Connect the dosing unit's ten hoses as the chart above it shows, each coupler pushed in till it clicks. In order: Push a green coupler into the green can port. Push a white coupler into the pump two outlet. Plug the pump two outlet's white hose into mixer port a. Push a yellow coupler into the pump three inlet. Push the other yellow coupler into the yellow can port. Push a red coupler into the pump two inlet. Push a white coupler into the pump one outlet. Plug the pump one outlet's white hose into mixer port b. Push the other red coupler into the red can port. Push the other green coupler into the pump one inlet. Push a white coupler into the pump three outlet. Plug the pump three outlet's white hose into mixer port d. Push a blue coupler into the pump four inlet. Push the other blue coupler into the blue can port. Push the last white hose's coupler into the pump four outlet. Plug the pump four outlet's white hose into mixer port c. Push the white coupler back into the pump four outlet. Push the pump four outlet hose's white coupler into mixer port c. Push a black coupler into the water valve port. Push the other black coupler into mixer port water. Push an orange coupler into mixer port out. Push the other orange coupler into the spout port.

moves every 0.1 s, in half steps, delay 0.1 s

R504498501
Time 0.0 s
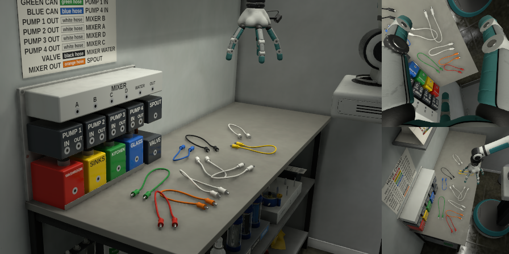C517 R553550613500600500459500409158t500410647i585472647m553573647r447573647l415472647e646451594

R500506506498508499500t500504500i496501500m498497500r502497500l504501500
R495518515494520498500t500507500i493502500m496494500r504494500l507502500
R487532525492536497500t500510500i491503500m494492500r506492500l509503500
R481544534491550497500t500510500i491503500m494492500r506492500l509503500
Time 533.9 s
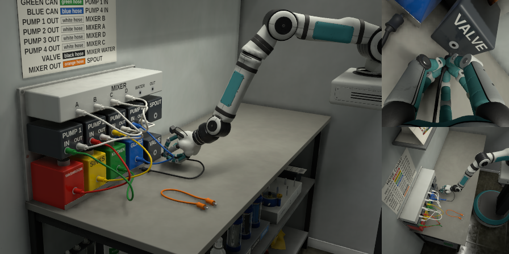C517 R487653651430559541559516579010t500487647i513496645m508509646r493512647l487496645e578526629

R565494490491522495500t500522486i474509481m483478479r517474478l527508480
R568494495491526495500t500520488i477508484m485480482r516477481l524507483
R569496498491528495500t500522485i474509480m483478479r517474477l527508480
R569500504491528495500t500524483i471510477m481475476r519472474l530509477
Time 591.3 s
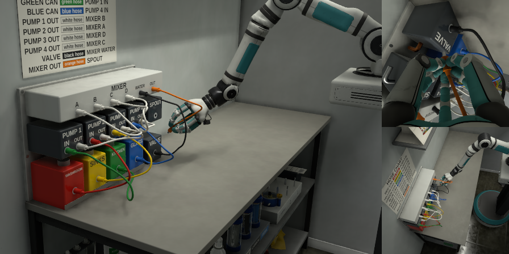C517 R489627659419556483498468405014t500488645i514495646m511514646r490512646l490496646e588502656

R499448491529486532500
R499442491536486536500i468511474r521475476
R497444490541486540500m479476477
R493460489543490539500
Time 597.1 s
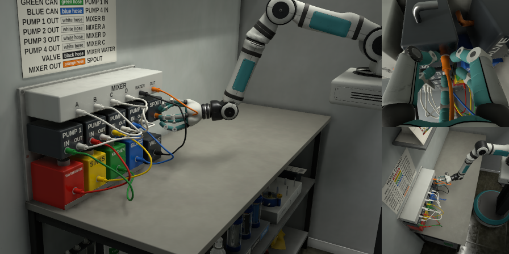C517 R479616656401512497509551415041t500472646i527492646m517524647r483523646l473491646e582515650

R519488513
R528484523
R534480529
R540478536
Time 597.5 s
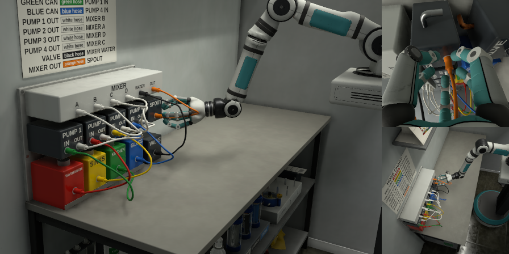C517 R483614659401512497509551415042t500471646i528491647m517524647r483523646l473491646e583512652

R547474541
R556474544t500496501i503499500m502503500r498504501l496499501
R563474542t500492501i507498500m504506500r496506501l493498501
R572474541502498501500t500491500i508497500m505506500r495507500l492498500
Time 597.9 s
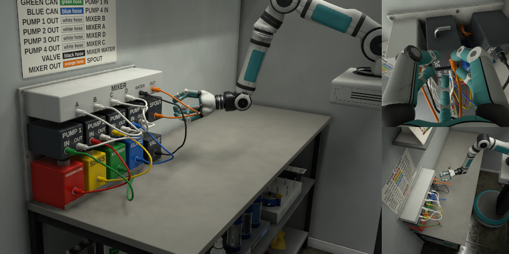C517 R494609668401513497509551415046t500469647i529491647m518525647r482525647l471490647e587505659

R582474538503498499500
R589474537
R589474535500498500500m501501500
R588476534
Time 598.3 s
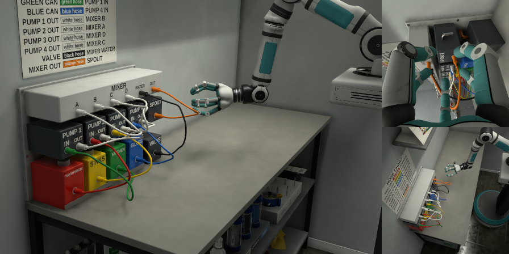C517 R512603676401514496510552415059t500462647i536488647m522530647r478530646l464489646e595497667

R586478533499500502500
R574480529499502504500
R556484522
R533490514
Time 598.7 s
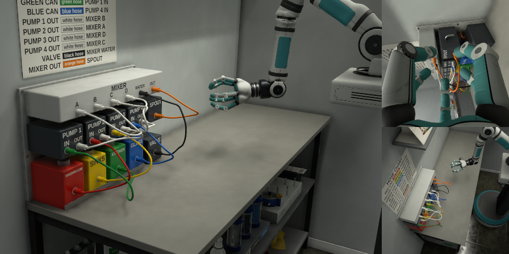C517 R529599682401512497509552415060t500462646i536488647m522530647r478531646l464489646e604491675

R515496505498500499500
R504498501
hold
hold
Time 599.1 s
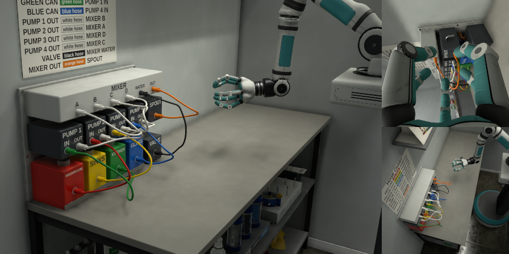C517 R532598684401513497509551414060t500462646i536488647m522530647r478531646l464489646e606490677

hold
hold
hold
hold
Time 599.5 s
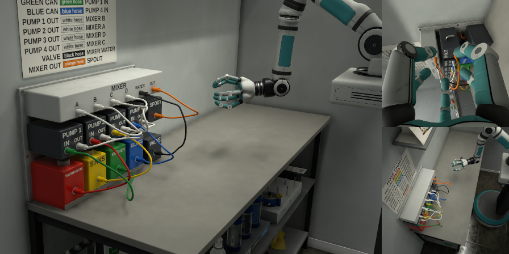C517 R532598684401513497509551414060t500462646i536488647m522530647r478531646l464489646e606490677

hold
hold
hold
hold
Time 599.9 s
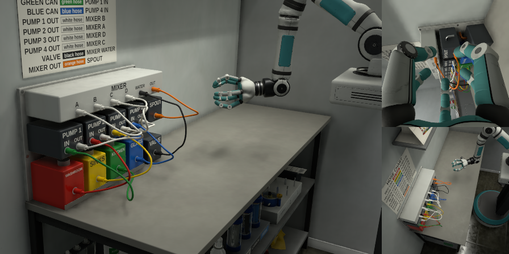C517 R532598684401513497509551414060t500462646i536488647m522530647r478531646l464489646e606490677

done
